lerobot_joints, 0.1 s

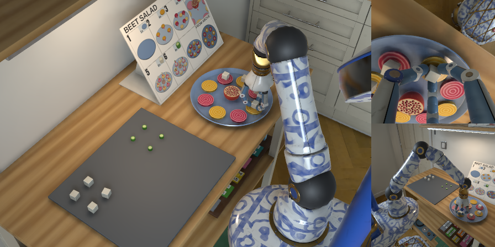R joints 31 33 -21 103 16 47 -150, 374 -338 34, 0 0 -100, 0 100 0, 20, tips 0 -18 146, 16 8 147, -17 8 147. Torso joints 520. Base. Camera -30 672 1127, 38 -55 -75, -82 -57 0
{"j1.pos": 30.6, "j2.pos": 33.2, "j3.pos": -21.5, "j4.pos": 103.4, "j5.pos": 16.1, "j6.pos": 46.5, "j7.pos": -150.0, "grip.pos": 14, "thumb_x.pos": 0.0, "thumb_y.pos": -17.7, "thumb_z.pos": 146.2, "index_x.pos": 15.8, "index_y.pos": 8.1, "index_z.pos": 146.6, "middle_x.pos": -17.1, "middle_y.pos": 8.2, "middle_z.pos": 146.8, "t1.pos": 519.6, "forward.pos": 0.0, "left.pos": 0.0, "turn_left.pos": 0.0}

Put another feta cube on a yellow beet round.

{"j1.pos": 30.6, "j2.pos": 33.2, "j3.pos": -21.5, "j4.pos": 103.5, "j5.pos": 16.1, "j6.pos": 46.4, "j7.pos": -150.0, "grip.pos": 4, "thumb_x.pos": 0.0, "thumb_y.pos": -15.4, "thumb_z.pos": 145.2, "index_x.pos": 11.8, "index_y.pos": 6.5, "index_z.pos": 145.1, "middle_x.pos": -11.9, "middle_y.pos": 6.3, "middle_z.pos": 144.5, "t1.pos": 519.5, "forward.pos": 0.1, "left.pos": -0.1, "turn_left.pos": 0.0}
